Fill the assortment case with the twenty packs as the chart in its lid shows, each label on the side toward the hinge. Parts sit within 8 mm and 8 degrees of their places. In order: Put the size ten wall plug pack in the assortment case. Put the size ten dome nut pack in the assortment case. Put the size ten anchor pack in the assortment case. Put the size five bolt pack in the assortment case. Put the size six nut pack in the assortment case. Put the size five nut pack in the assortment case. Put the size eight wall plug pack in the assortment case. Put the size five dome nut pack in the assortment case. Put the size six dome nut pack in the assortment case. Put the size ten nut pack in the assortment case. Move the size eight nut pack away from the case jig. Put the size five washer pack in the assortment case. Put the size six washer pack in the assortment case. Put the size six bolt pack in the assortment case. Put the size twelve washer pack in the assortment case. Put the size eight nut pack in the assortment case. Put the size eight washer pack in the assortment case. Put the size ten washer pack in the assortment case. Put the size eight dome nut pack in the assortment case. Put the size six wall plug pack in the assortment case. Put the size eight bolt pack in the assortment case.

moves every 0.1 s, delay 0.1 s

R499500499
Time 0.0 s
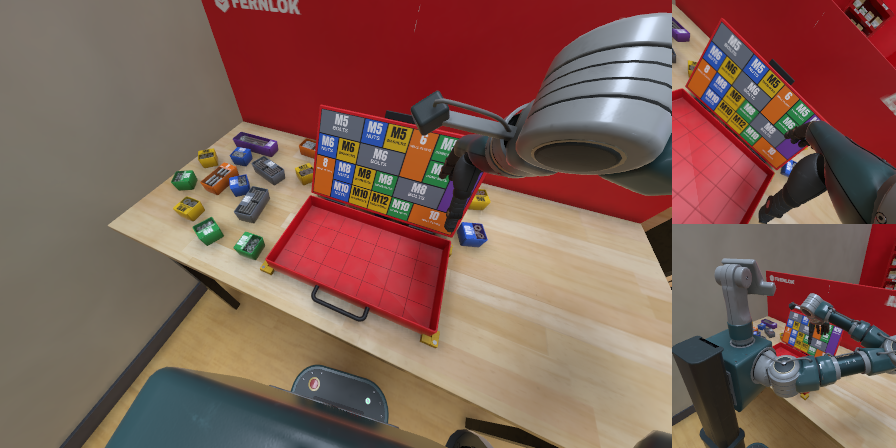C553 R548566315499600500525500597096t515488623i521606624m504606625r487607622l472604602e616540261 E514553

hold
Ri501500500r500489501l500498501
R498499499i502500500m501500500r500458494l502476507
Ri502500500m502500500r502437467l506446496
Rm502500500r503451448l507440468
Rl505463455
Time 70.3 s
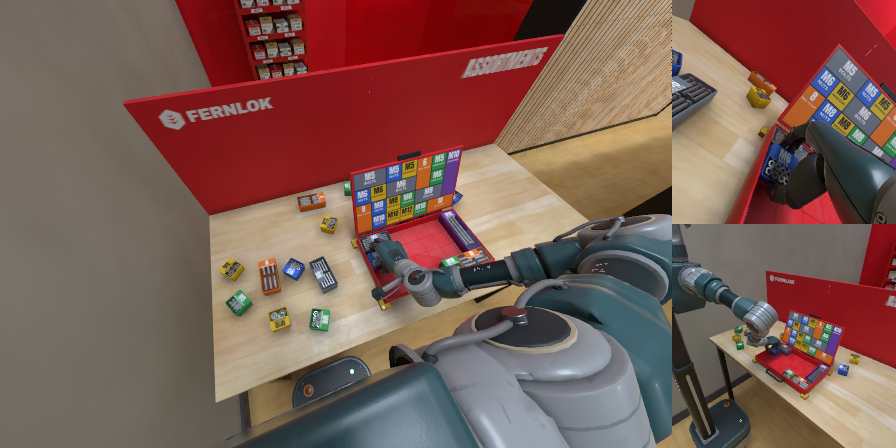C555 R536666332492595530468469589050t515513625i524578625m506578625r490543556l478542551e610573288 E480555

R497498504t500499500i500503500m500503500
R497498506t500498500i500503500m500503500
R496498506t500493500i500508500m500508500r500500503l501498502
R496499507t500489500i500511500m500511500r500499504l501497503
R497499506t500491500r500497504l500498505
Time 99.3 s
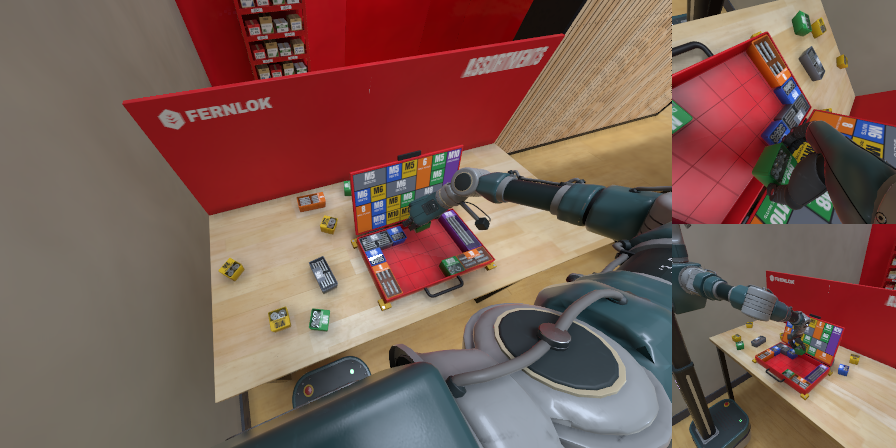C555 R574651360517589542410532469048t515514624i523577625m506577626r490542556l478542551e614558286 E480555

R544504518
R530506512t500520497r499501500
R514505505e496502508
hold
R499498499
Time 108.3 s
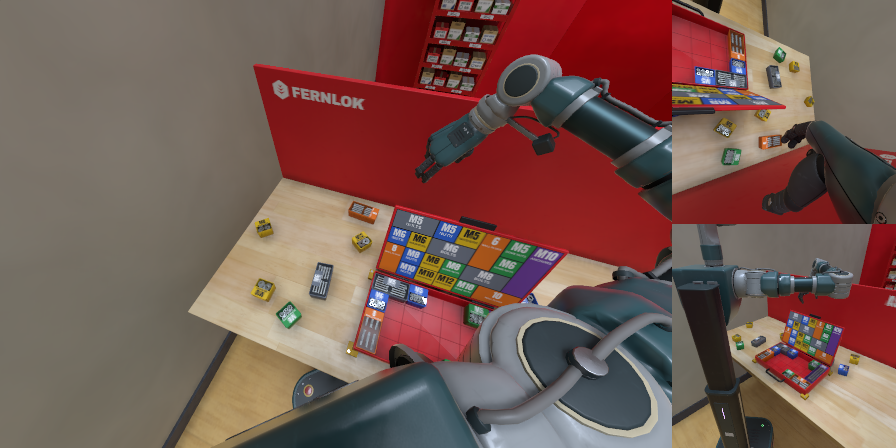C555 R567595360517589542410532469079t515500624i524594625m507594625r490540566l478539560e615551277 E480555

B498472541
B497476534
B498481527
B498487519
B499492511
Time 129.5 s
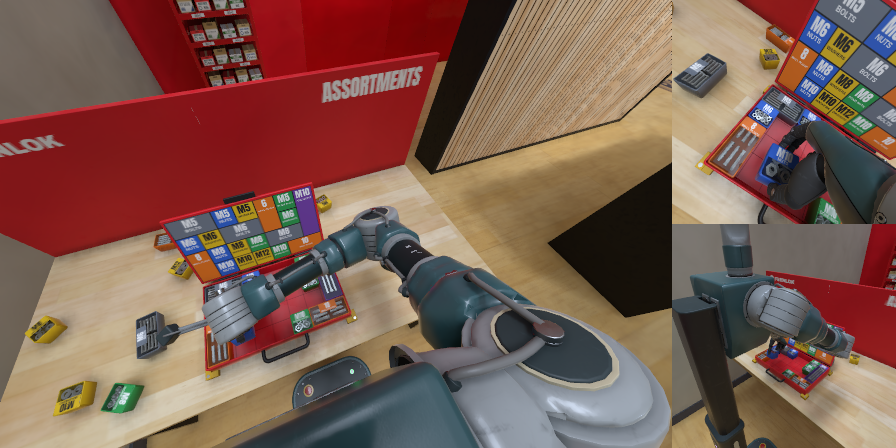C555 R440653278496594466463530588048t515515624i524578625m507578625r490542556l478541551e525602316 E480555

hold
R500500498
Rt502520497m499490498r500501499l500501500
hold
hold
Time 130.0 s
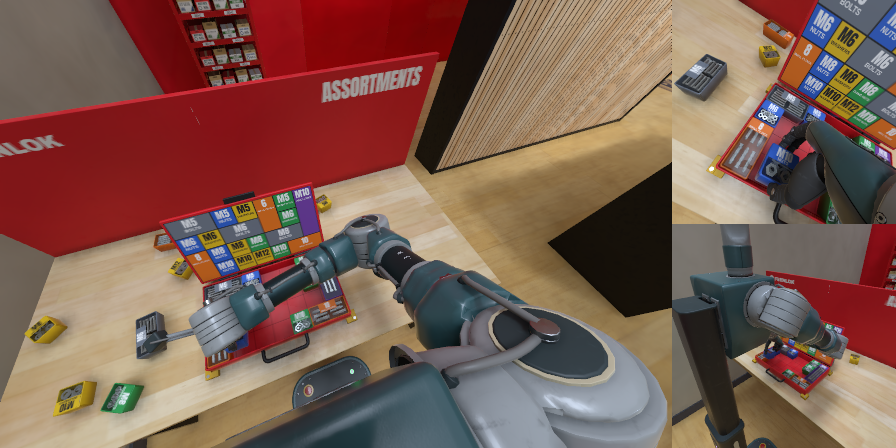C555 R438654275495594465467531589048t515515624i524578625m506578625r490542556l478542551e520605312 E480555

hold
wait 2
R500507499
R500514499
R500520499
R499521499
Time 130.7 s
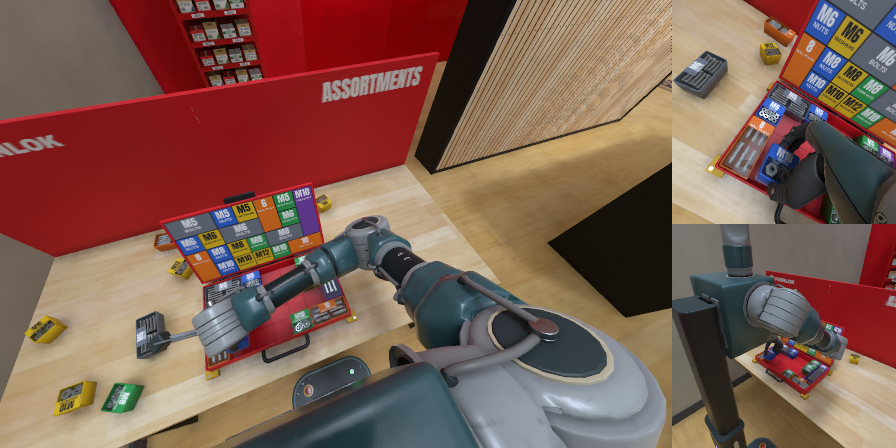C555 R438657275495594465467531589048t516515624i524578625m506578625r490543556l478542551e520606311 E480555

R498519496
R497515495e497504496
R498510496e497501498
R498505497
hold
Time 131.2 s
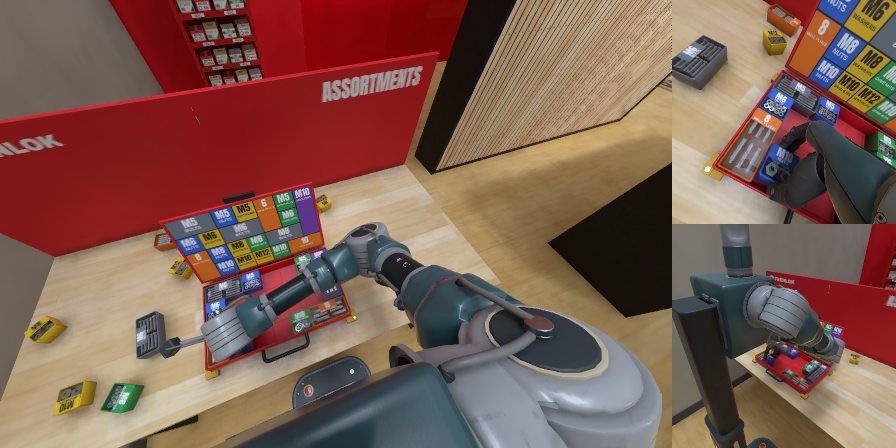C555 R437666274495594465467531589048t516515624i524579625m506578625r490543556l478542551e520608309 E480555

hold
hold
R500500498t500510499i500495500m500495499
R501500497t501500500i500499500m500499500
R501499497t500499500i500501500m500501500
R501499496t500498500i500502500m500502500
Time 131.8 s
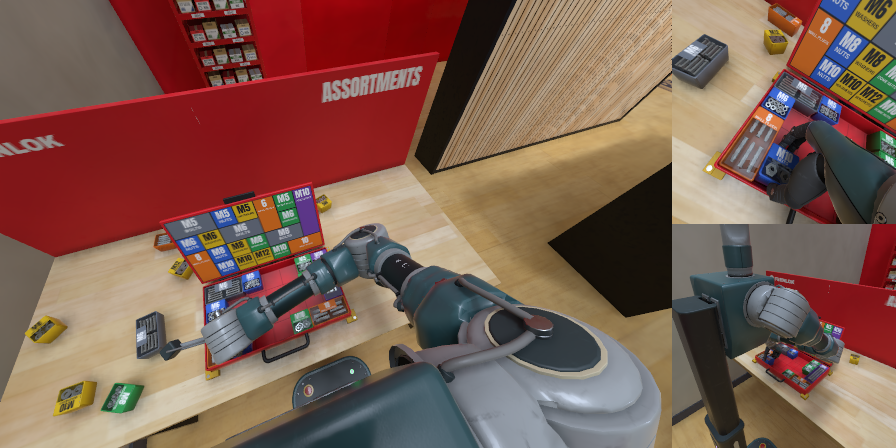C555 R437666273495594466467531589050t516515624i524580626m506579626r490543556l478542551e520609308 E480555

R502499494t500497500i500502500m500502500
R502499491501500500500t500496500i500502500m500502500
R503499489t499487500i500507500m500507500r500499504l501498502
R504499487500500500500t499479500i499513499m500513499l500499503
R504500488t498474499i499512499m500512499r500498507l501498505
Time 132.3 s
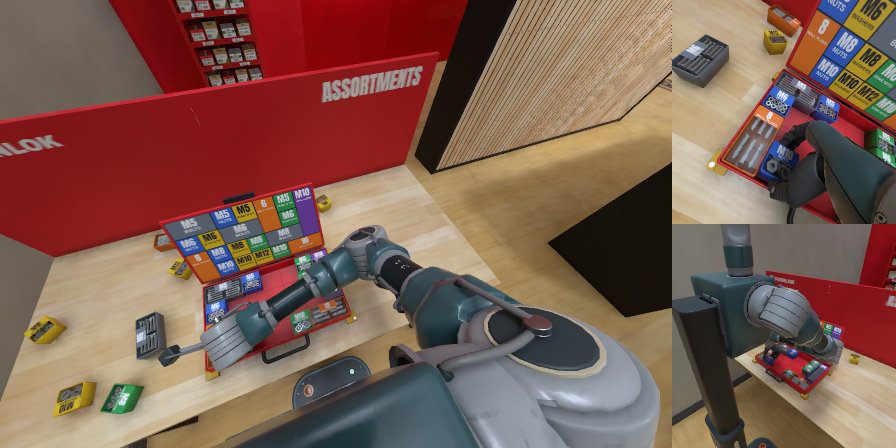C555 R438666271495594467467530590054t516518624i524588626m506587626r490542558l478541552e520610307 E480555

R502500492t499487499i500504499m500505499l500500504
Rt500501500i500498500m500499500r500500503l500500502
R499498499m500497501r500500502l500500502
R499492501r500500502
R499485503t500502500
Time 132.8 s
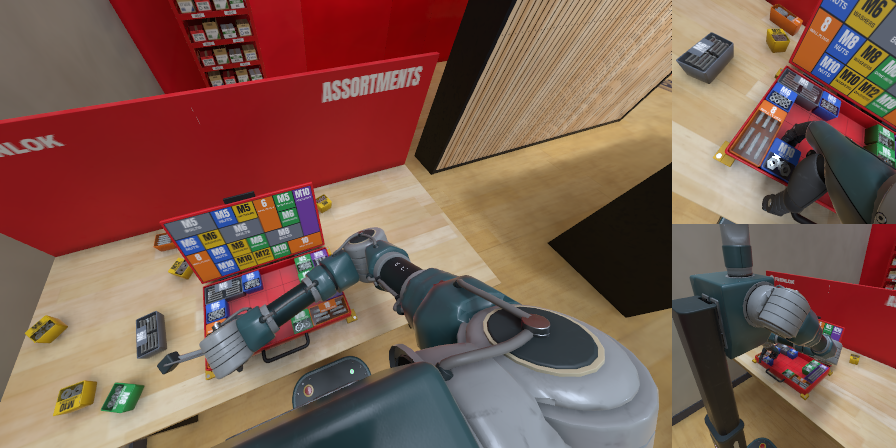C555 R439665269495594466467530589079t515500624i523594625m506594625r490541564l478540557e520611307 E480555

R503476504501496503500r500500502l501500501e505488512
R510469505501492505500r500500501e514483519
R524465512500487508500l501500501e535479525
R537464519500484510500l500499501e557473529
R545465524500483511500e573467526
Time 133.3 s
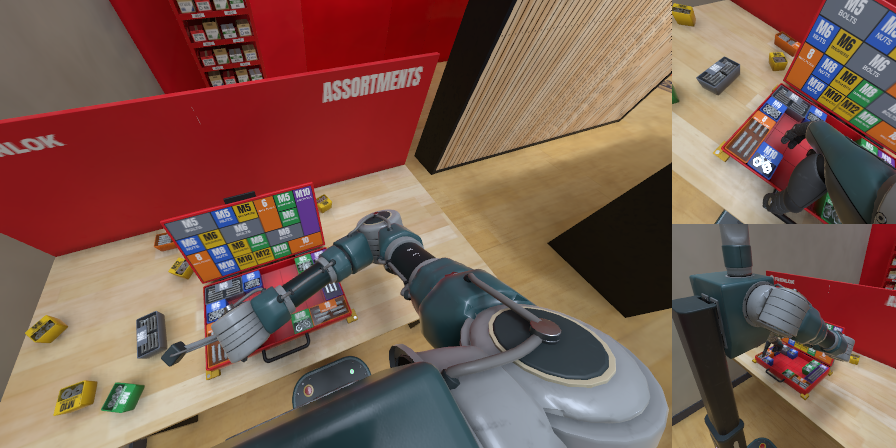C555 R445650274491594466452526584077t515501624i523593625m506593626r490540566l479540559e527604315 E480555

R547468524499483510500e581462518
R547470524498483510500e587456508
R547470524497482510500
R546470525496482510500
R544471525495482509500
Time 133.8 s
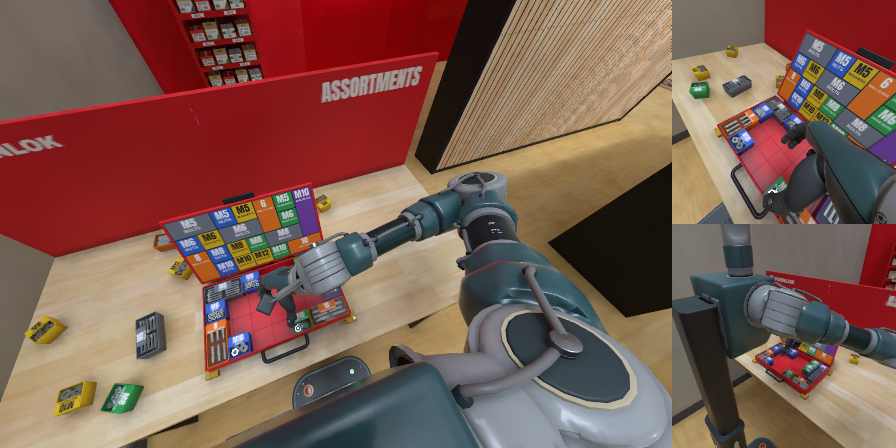C555 R470633287485590459424516563077t515501624i523593625m506593626r490540566l478539560e569583321 E480555

R535476520496486508500
R526481516497490506500
R522485514497491505500
R523485514497492504500
R532479518498495502500
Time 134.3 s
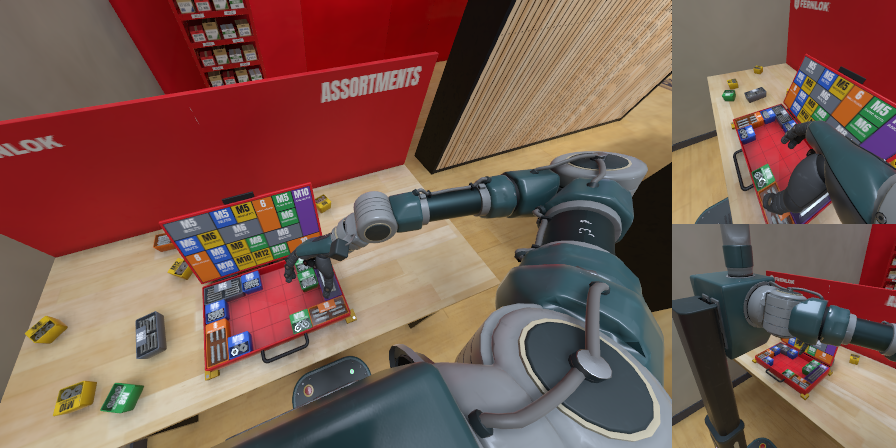C555 R487621297484585451411508544077t515501624i523593625m506593626r490540566l478539560e596563310 E480555

R541473522
R546470523
R546469523
R545469524
R545470525
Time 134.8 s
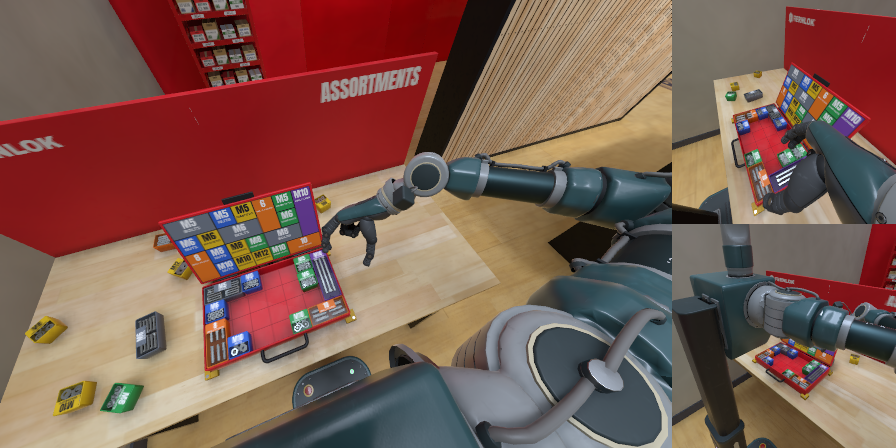C555 R509606309483585450409507542077t515501624i523593625m506593626r490540566l478539560e611555291 E480555

R546471525
R545474524
R536486519
R525499513
R513504506
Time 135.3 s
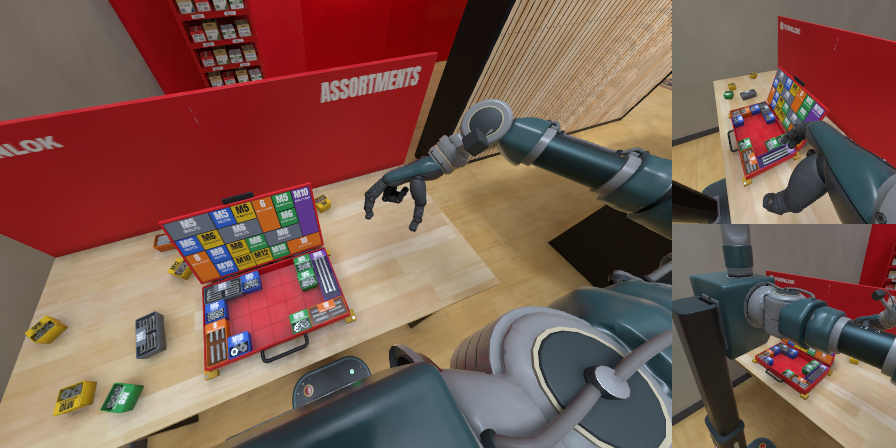C555 R532594321483585450409507542077t515501624i523593625m506593626r490540566l478539560e617552278 E480555

hold
hold
hold
hold
hold
B501498505
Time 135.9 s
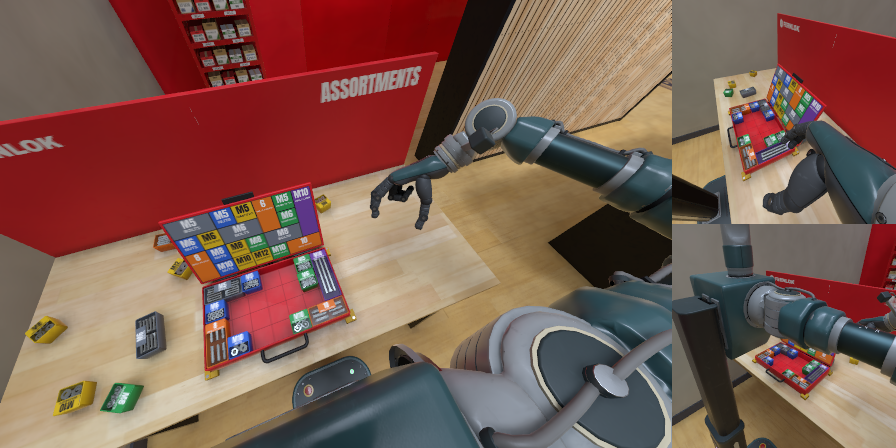C555 R534595323484585449409508541077t515501624i523593625m506593626r490540566l478539560e618552278 E480555

B502496515
B503492527
B503489537
B504485546
B506483555
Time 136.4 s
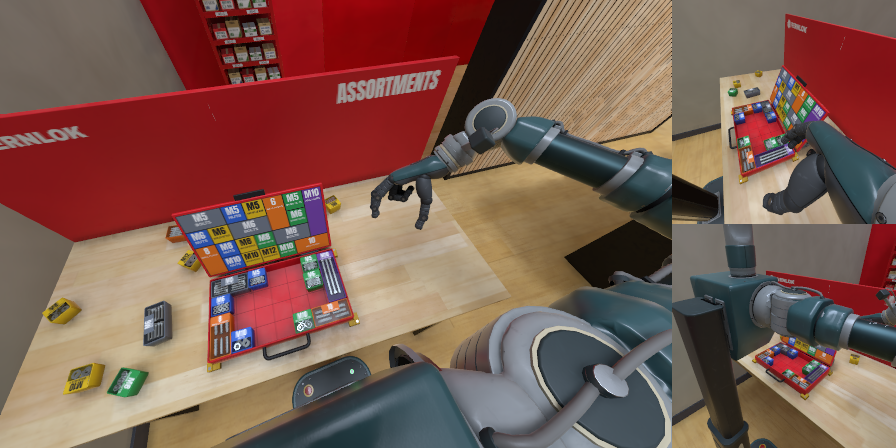C555 R534595323484585449409508541077t515501624i523593625m506593626r490540566l478539560e618552276 E480555

B507481562
B508480569
B508478574
B509476578
B509476580
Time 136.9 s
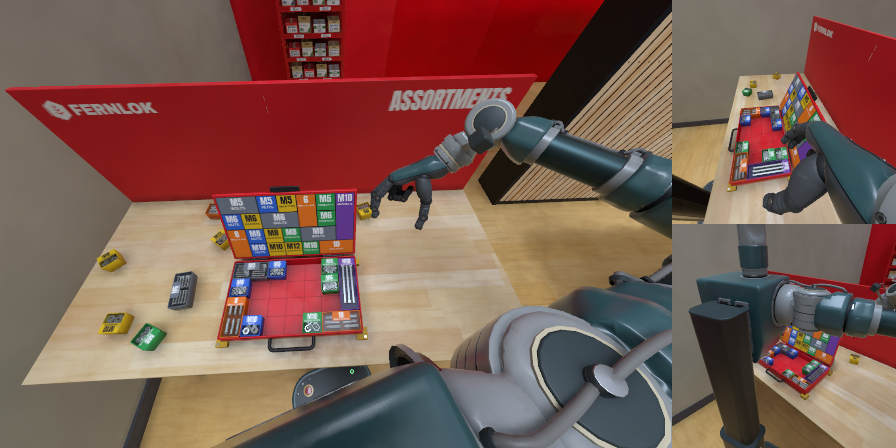C555 R534595323484585449409508541077t515501624i523593625m506593626r490540566l478539560e618552274 E480555

B509476581
B509476580
B509476578
B509478574
B508479569
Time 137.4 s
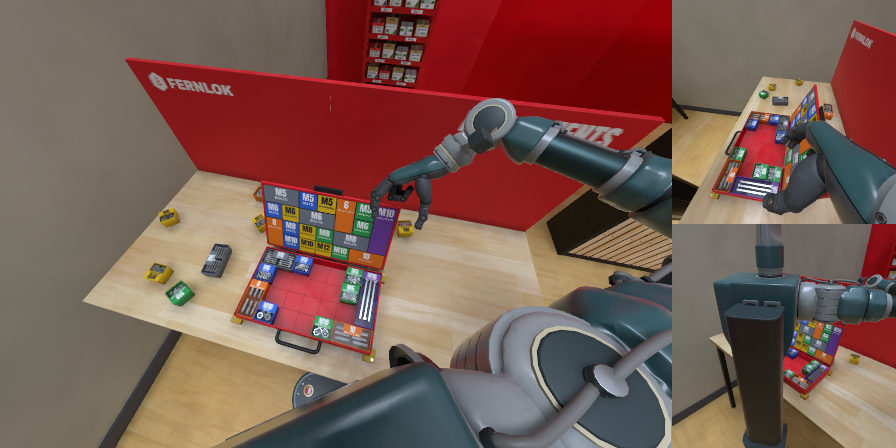C555 R534595323484585449409508541077t515501624i523593625m506593626r490540566l478539560e618552274 E480555

B507481563
B506483556
B505486547
R499499498 B504489537
B502492527
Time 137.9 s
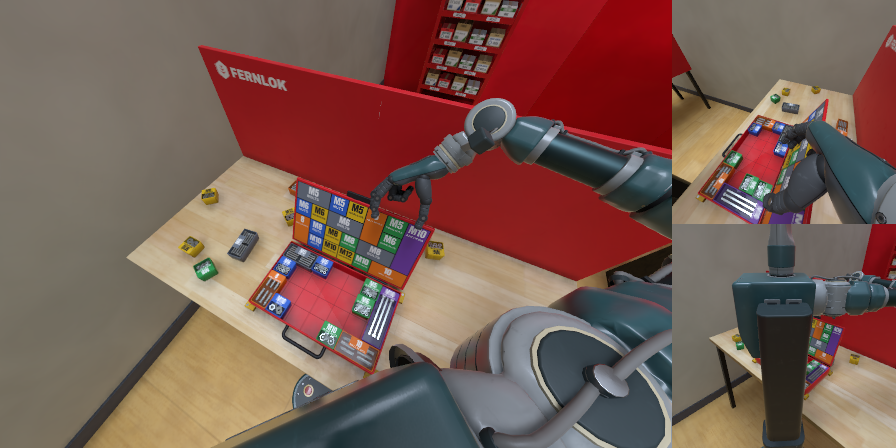C555 R534595322484585449409508541077t515501624i523593625m506593626r490540566l478539560e618552275 E480555

B501495516
B500498506
hold
hold
hold
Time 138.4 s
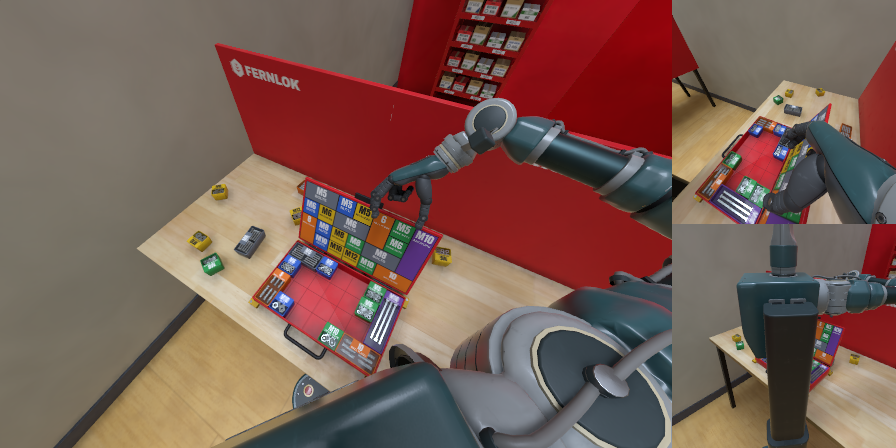C555 R534595322484585449409508541077t515501624i523593625m506593626r490540566l478539560e618552278 E480555

R501500499501501500500
R507502500504507500500
R515503501508512500500
R523499505513509501500
R527495511516502502500
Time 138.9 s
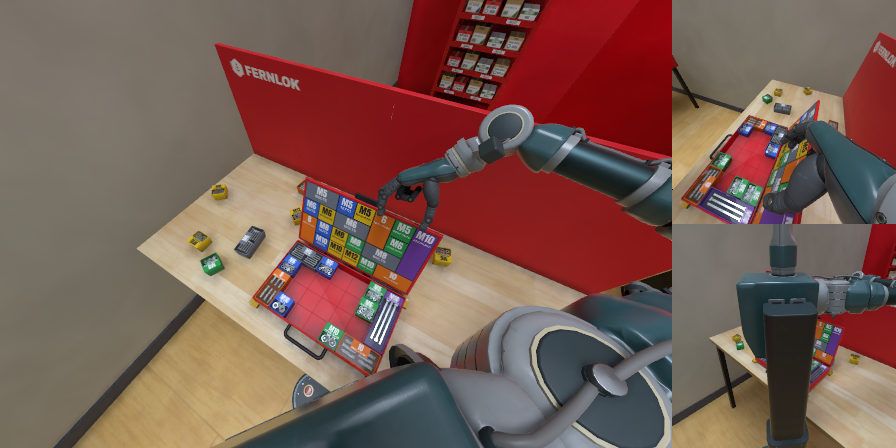C555 R539596324479588458414504551077t515501624i523593625m506593626r490540566l478539560e620551271 E480555

R528493516517498502500
R527497519516497502500
R522515527514499507500
R516536534510502511500
R508550532506505511500
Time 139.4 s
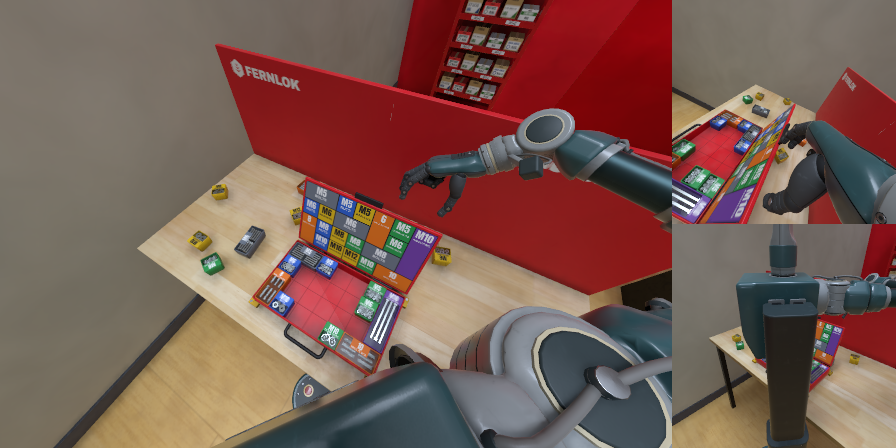C555 R552599337471594484415482549077t515501624i523593625m506593626r490540566l478539560e622550261 E480555

R500554525503506509500
R489555515499500506500
R480554508495493503500
R472550502492487499500
R467547496489483497500
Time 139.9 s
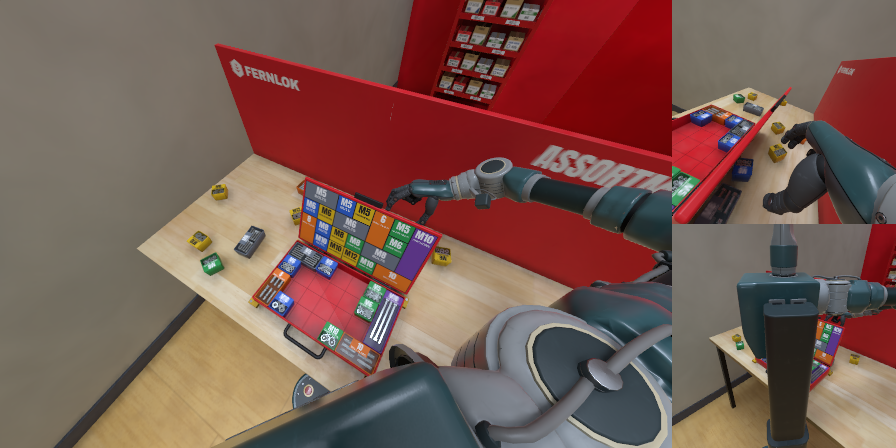C555 R548628346461590481416473548077t515501624i523593625m506593626r490540566l478539560e617554278 E480555

R464545493488480495500
R462544494487480493500
R459545496484481491500e448535554
R458546497483484490500e443546545
R468536499486490492500e452542529
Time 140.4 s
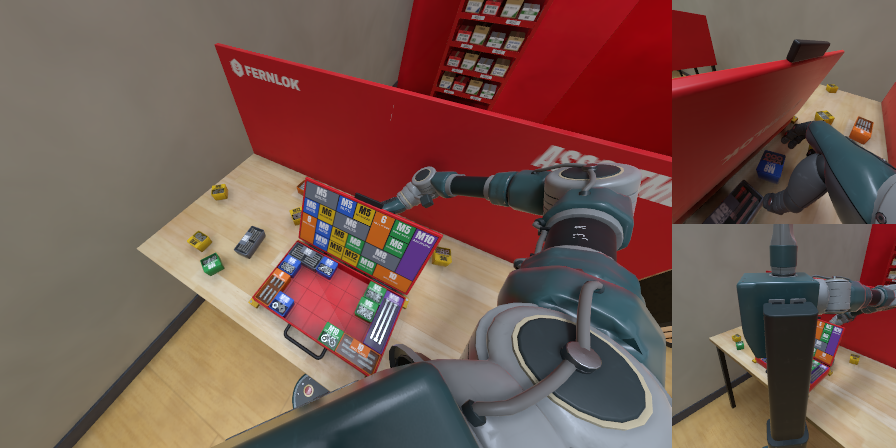C555 R529653343483583448402492520077t515501624i523593625m506593626r490540566l478539560e597566307 E480555

R482520502491497495500e469528514
R493507501496500498500e485514505
hold
hold
hold
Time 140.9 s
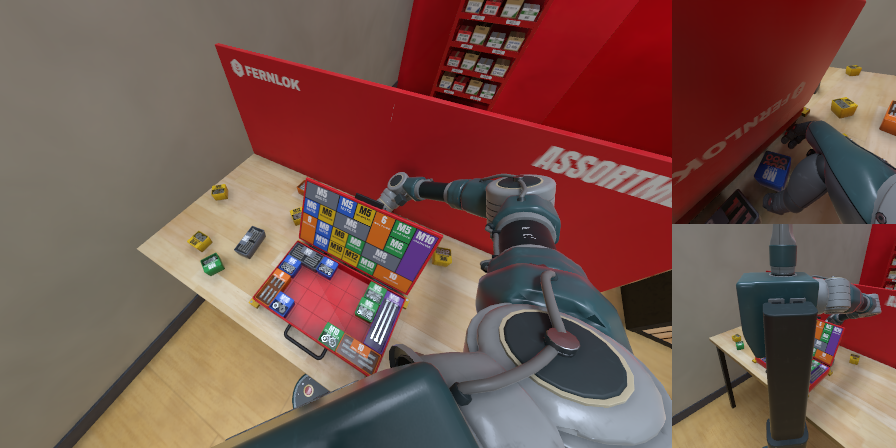C555 R523661343491577437401500514077t515501624i523593625m506593626r490540566l478539560e583579315 E480555

hold
R499500499
R498505495t500507500i500493500m500495499
R495515489500501500500t500513500i500488500m500489499e499514495
R493520486t500513500i500487500m500488500
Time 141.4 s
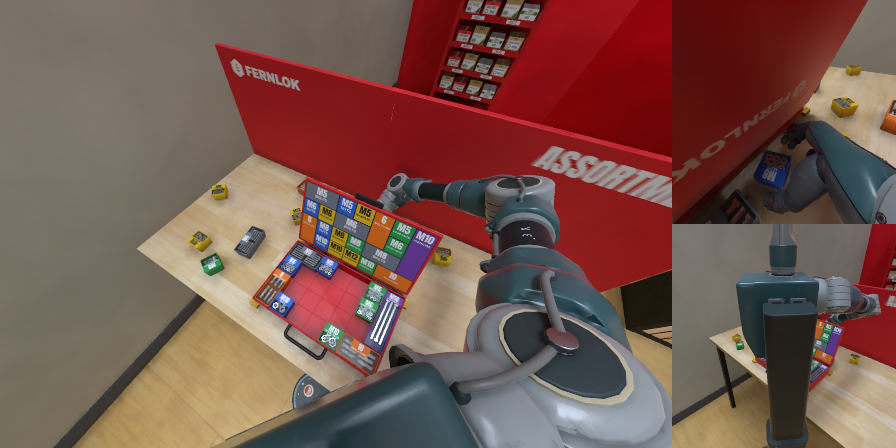C555 R522662342491577437401500515070t515505624i523589625m506590625r490540566l478539560e583579315 E480555

R495519489t500512500i500487500m500488500
R497513495t500510500i500488500m500488500
R499508497t500499500i500499500m500499500
R500505497t500507499i499498499m500500499r500500499l501500499
Rt500516498i499495499m500498499r500500497l501500497
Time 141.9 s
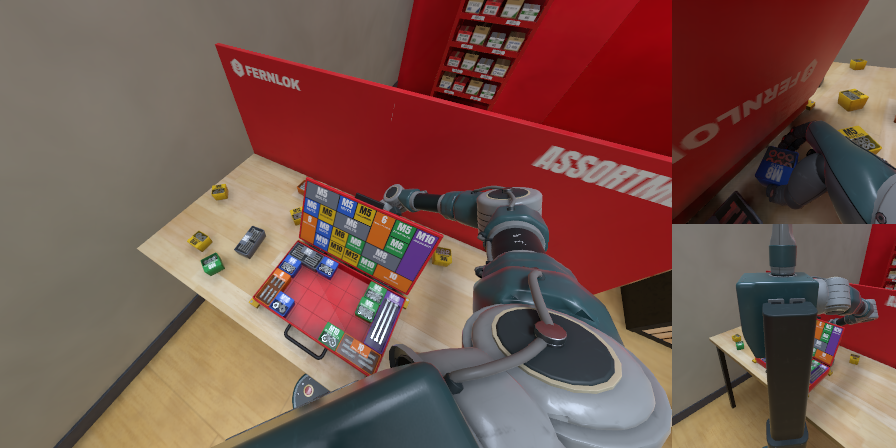C555 R521670339490577437401500515051t516513624i524578625m506578626r490540566l478539559e582585313 E480555

Rt501519497i499492499m500494498
Ri499491499r500500497l501500497
Rt500518497i499488499m500491498r500500497l501501497
hold
Rr500500497l500500498
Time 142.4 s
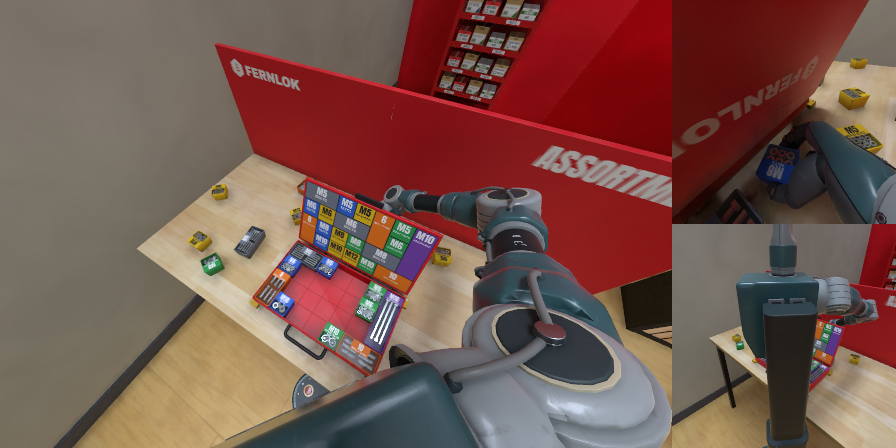C555 R521670339491577437401500515048t515516624i523579625m506578625r490540561l479539555e582585313 E480555

Rt501519497l500500498
R500494502r500501497
R501485507499500500500
R509471511501501499500r500501498l500501499
R523458512504502498500
R537456504507503496500
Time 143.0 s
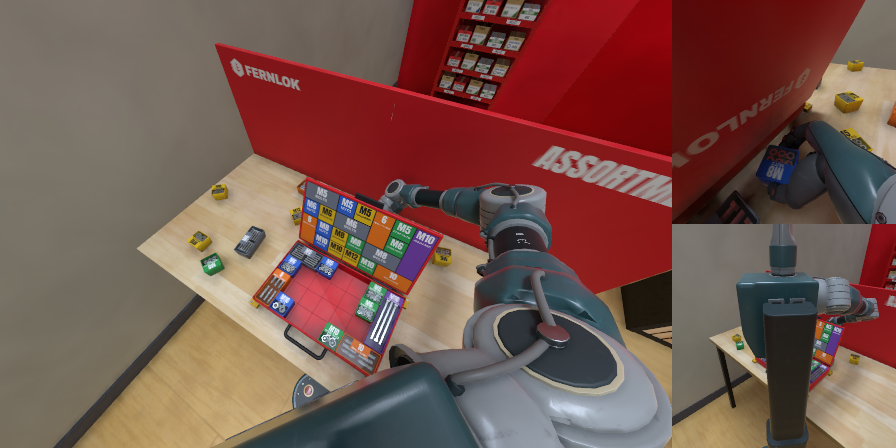C555 R522664342491577437401501516048t515515624i523578625m506578625r490541558l479540552e584582313 E480555

R547468491509503494500r500501499l500501499e542464476
R550482480509503493500e540469470
R549492475508503493500
R547497474507503494500r499501499
R546499473506502495500
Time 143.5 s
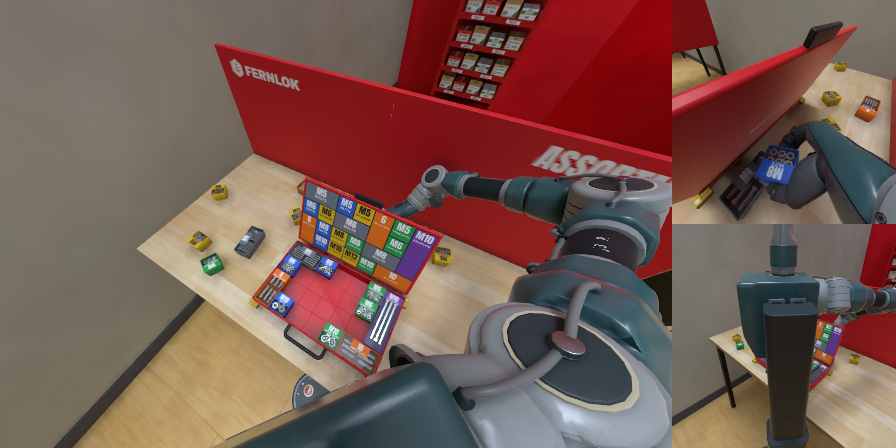C555 R546651338496586450403508522048t515515624i523578625m506578625r490542556l478541551e605565299 E480555

R546498473503500497500
R546496473
R546495473499498500500
R546494472498496501500
R545493469495495503500
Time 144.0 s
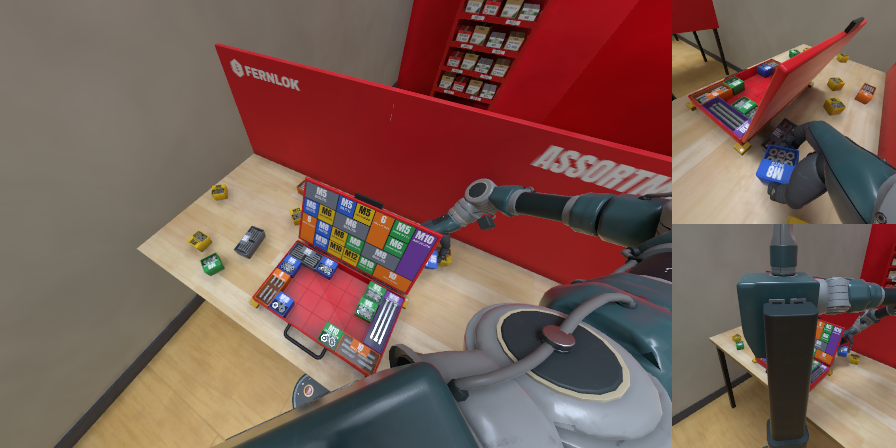C555 R571650324500589455403512523048t515515624i523578625m506578625r490543556l478541551e615556282 E480555

R542491464493494505500
R532491457491492505500
R516491449491490505500
R498492446492490504500
R482494447494490503500e504491485
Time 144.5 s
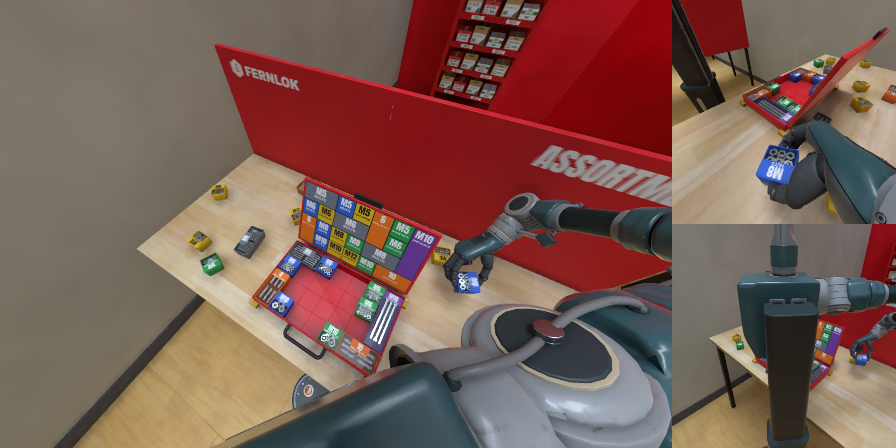C555 R590646303500583444401506509048t515515624i523578625m506578625r490543556l478541551e619550273 E480555

R472498451495491502500e503495488
R467502455496492502500
R466505457497493501500t503519497m499492499
R465509458498493501500
R464512460499494501500
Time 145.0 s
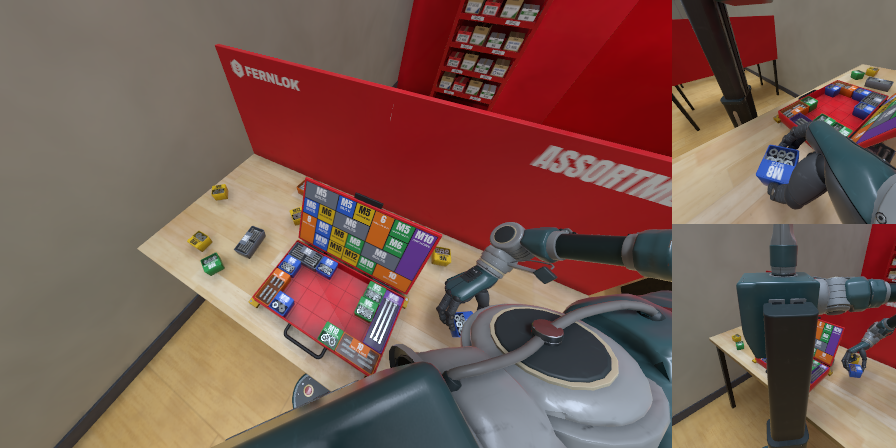C555 R577646277506578438400502493048t515515624i523578625m506578625r490543556l478541551e620546268 E480555

R464516461499494500500
R464523462499493500500
R462531462500492500500
R469531472500493501500
R484526489500495501500
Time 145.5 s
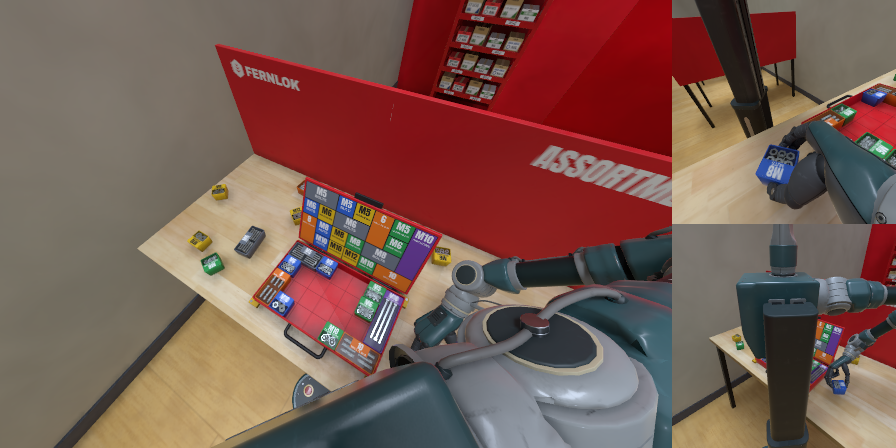C555 R558657257515577438402502479048t516515624i523578625m506578625r490543556l478541551e617556278 E480555

R496517501
R500507502
R500501500
hold
hold
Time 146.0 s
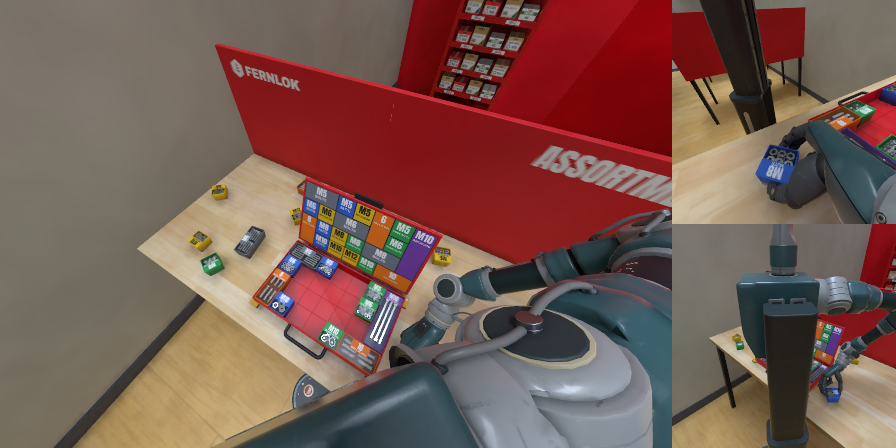C555 R555665254517577438403501474048t516515624i523578626m506578625r490543556l478541551e614564284 E480555

hold
hold
R499499500
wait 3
R499506498t501519496
R499512498499500499500
R499512498
